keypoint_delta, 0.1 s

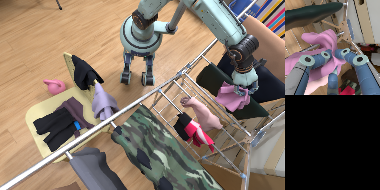R 543 613 256, 55 76 -34, -16 -31 -94, 3, tips 0 -6 147, 8 8 148, -10 7 147. Camera 1552, 10 94 34, 99 -10 0

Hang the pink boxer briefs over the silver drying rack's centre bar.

R501510500504512535494492471t500529480i466478469m534480471
